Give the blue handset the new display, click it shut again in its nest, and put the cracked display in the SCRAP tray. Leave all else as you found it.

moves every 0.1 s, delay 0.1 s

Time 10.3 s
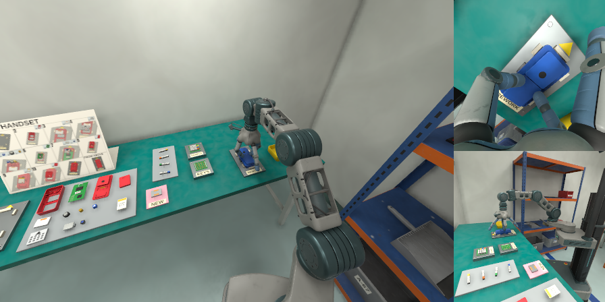C542 R523650404497600498594503534027t500477656i616500645m500523656r386500646e548580338

R500497500i493500505m500490495r504500503
R498494500t500506497i494500504m500488495r505500504
R491492497t500507497i495500503m500487494r507500504
R480491492t500508496i495500503m500486493
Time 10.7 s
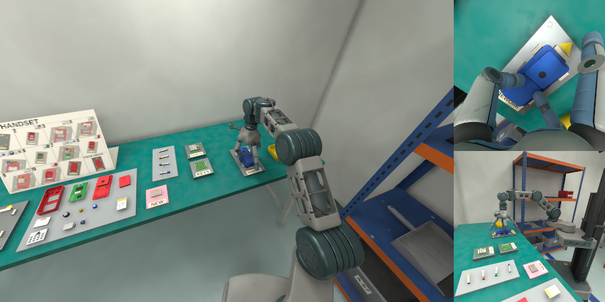C542 R522648404497600498594503533027t500477656i608500650m500522656r392500650e547579337

R465494486500499499500t500509496i495500503m500485493r504500502e483497493
R455499483501499498500t500510495i495500503m500484492r505500503e477500490
R456510483e477501491
R464519485501500499500i497500501r505500502e481503493
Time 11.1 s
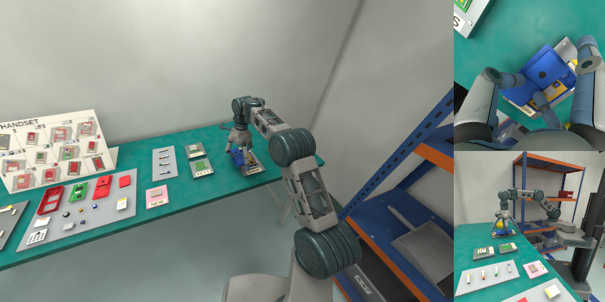C542 R507647398499600499594502534026t500477656i603500654m500523656r398500654e538579334

R478522492501500499500
R491519497i497500501r502500501
R498514499
R501509499i497500501
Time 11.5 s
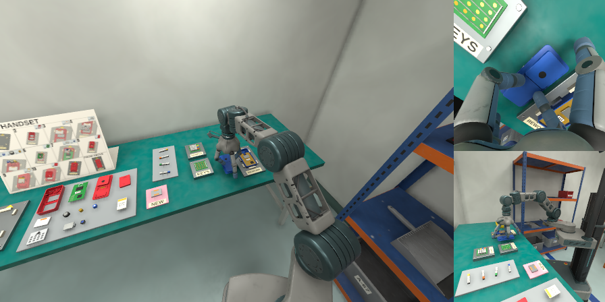C542 R499656395500600500594500534027t500477656i600500655m500523656r402500655e535580333

hold
R500502500
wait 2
R500501500t500508496i503500499m500487493r498500499
R500500500t500499499i511500495m500498498r488500493
R500495500t500490501i520500488m500510501r481500488
